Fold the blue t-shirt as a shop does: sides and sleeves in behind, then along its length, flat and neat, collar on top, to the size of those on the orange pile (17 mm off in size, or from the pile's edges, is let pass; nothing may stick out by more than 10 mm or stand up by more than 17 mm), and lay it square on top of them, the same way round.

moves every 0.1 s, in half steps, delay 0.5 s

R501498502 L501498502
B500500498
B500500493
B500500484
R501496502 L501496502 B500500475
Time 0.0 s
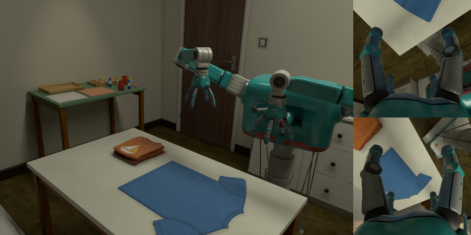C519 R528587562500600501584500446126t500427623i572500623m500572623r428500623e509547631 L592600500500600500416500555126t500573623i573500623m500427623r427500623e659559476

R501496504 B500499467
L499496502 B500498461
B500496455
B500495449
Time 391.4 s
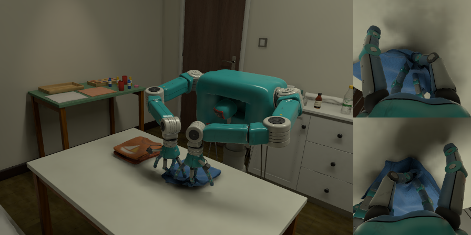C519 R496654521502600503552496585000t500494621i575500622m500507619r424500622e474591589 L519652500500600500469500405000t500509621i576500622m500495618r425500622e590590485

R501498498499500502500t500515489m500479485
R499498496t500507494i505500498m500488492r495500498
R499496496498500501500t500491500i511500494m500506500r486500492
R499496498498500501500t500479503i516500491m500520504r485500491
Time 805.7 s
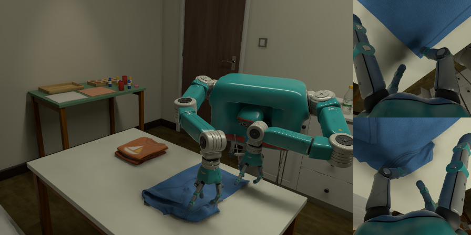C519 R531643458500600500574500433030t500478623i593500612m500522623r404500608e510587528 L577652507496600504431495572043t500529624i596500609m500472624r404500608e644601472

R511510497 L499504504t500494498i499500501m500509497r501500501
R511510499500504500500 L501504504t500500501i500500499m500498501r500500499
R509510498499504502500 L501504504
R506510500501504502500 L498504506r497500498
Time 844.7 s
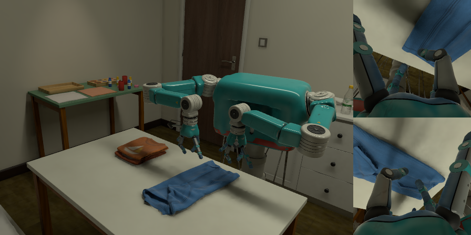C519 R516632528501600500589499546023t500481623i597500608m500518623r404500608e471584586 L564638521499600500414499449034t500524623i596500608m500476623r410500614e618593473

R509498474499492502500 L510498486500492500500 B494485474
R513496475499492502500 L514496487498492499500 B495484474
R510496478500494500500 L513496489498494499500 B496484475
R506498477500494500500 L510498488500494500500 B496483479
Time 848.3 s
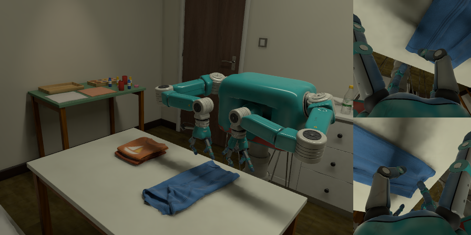C519 R530637538502600501590498544034t500476623i597500608m500524623r404500608e486589596 L567643522503600501412503452034t500524623i596500608m500476623r410500614e613596468

R531514517501502496500 L503506505501504498500
R529514514501502498500 L503506505501504498500
R527512514502504499500 L503504503500504500500
R522510510 L501504502500504500500
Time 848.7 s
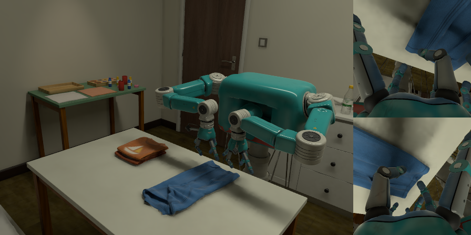C519 R537641543503600501591497542034t500476623i597500608m500524623r404500608e486592596 L567645523504600502411505455034t500524623i596500608m500476623r410500614e613597468

R519508507 L501504504
R515506506501500498500 L501502504501502498500
R511504505 L501500502
R507502504 L501500502500502500500
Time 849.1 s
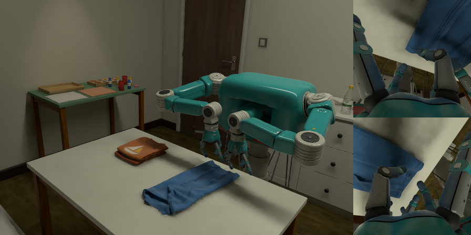C519 R543645546505600502591494540034t500476623i597500608m500524623r404500608e487596595 L568647524506600502409506458034t500524623i596500608m500476623r410500614e613598469

hold
hold
hold
R502500501 L502500501
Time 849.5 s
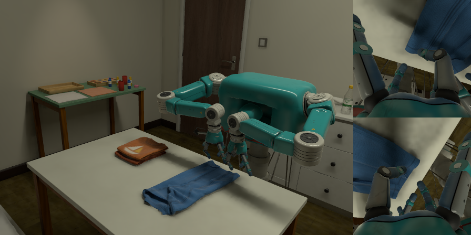C519 R547647548506600503592493539034t500476623i597500608m500524623r404500608e489598594 L568648524507600503409507460034t500524623i596500608m500476623r410500614e613599469

R502506501498502501500 L502504501499500502500
R504510501 L502508501
R503510503499500504500 L504510501499500504500
R503512503 L504512501499500504500
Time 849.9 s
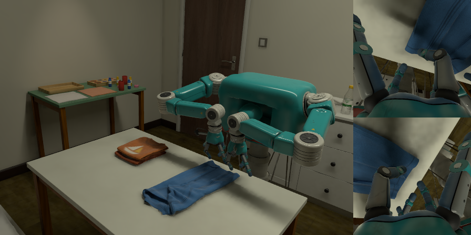C519 R547647548506600503592493539034t500476623i597500608m500524623r404500608e489598594 L568648524507600503408507461034t500524623i596500608m500476623r410500614e613599469

R504514501497500503500 L504514501499500504500
R503514503497500503500 L502514501499500504500
R503514503499500504500 L502514501499500504500
R504514501499500504500 L504512501497500503500
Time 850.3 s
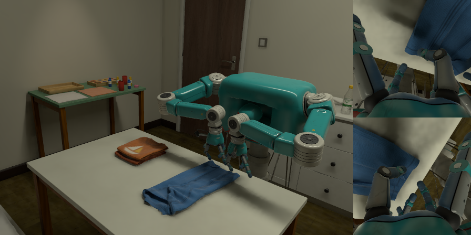C519 R548649548506600502592494539034t500476623i597500608m500524623r404500608e489599594 L568650524505600502408506461034t500524623i596500608m500476623r410500614e613600469

R502512501 L504512501
R503510503499500502500 L502510501499500502500
R503506503 L500506500499500502500
R502502501498500501500 L502502501
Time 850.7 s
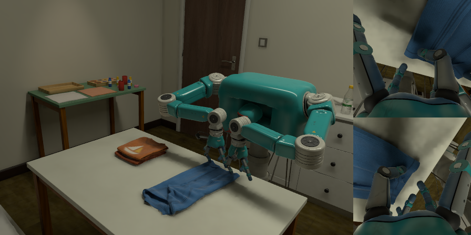C519 R548653548503600501592497539034t500476623i597500608m500524623r404500608e490601594 L568654524502600502408503461034t500524623i596500608m500476623r410500614e615602469

hold
hold
hold
hold
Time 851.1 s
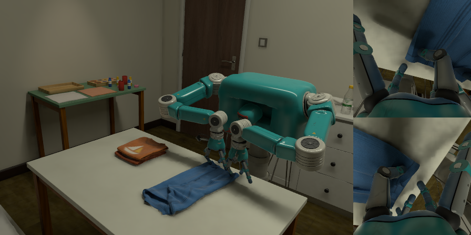C519 R549656548501600500592499539034t500476623i597500608m500524623r404500608e491603593 L568657524501600500408501461034t500523623i596500608m500476623r410500614e615604469

R501500502502498501500 L501500502499500502500
hold
R502500501 Lt500501500
R502500501 L502498501
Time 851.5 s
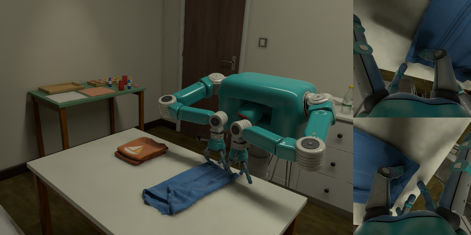C519 R549656548500600499592500539034t500476623i597500608m500524623r404500608e491603593 L569657524500600500408501461034t500523623i596500608m500476623r410500614e616604469

R502502501 L502500501
R501502502
R503500503 L503500503
R505500505499500502500 L507498506
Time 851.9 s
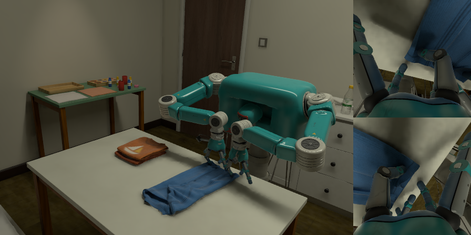C519 R549657548500600500592500540034t500476623i597500608m500524623r404500608e491603593 L569657524500600500408500461034t500523623i596500608m500476623r410500614e616604469

R508500508499500504500 L508500508499500502500
R509500511499500504500 L510500509499500504500
R511500511499500504500 L513500512498500506500t500499500
R513500512 L513500512497500503500
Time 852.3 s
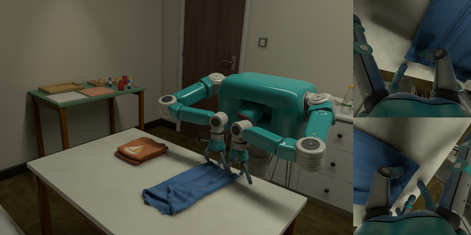C519 R549657548500600500592500540034t500476623i597500608m500524623r404500608e491603593 L569657524500600500408500461034t500524623i596500608m500476623r410500614e616604469

R515500514499500502500 L515500514
R515502514 L515500514499500502500
R515500514499500502500 L517500515t500499500
R515500514 L517500515499500502500
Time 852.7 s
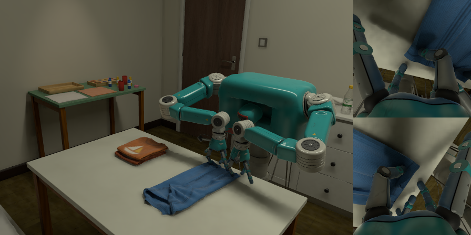C519 R550657550497600499592503540034t500476623i597500608m500524623r404500608e492603592 L570658526497600499408497461035t500525623i596500608m500476623r410500614e616605469

R513500514 L515500514
R515500514 L515500514
R515502514500500500500 L515500514
R513502512499500504500 L515502514499500504500
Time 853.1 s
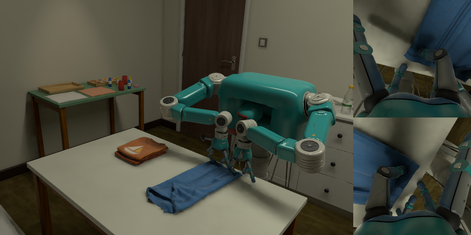C519 R553657552495600498592505540034t500476623i597500608m500524623r404500608e493604591 L573658529495600498408495461035t500524623i596500608m500476623r410500614e616606469

R511502511498500508500 L513502512496500507500
R511502511495500511500t500501500 L512502510495500509500
R510504509494500513500t500501499 L512504510494500513500t500498499
R510504509494500513500t500502499 L510504509494500515500
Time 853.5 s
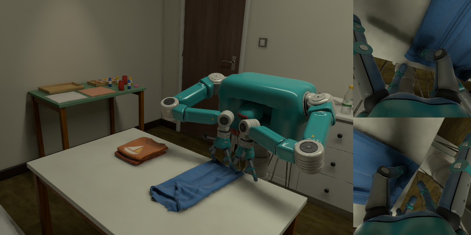C519 R556657555495600498592506540034t500476623i597500608m500524623r404500608e494605590 L576658532494600498408494461034t500524623i596500608m500476623r410500614e616607470

R508502508494500513500 L509502507494500513500
R505500505495500511500 L505502505495500511500
R504500501498500508500t500501500 L503500503496500507500t500499500
R500500500499500504500
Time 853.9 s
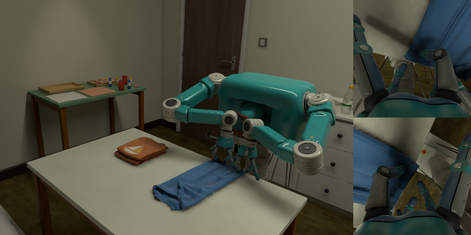C519 R558658557489599495591512539035t500476623i597500608m500524623r404500608e496605587 L579658533489599496409488461034t500524623i596500608m500477623r410500614e616609471

L500500500
hold
Rt500500501
hold
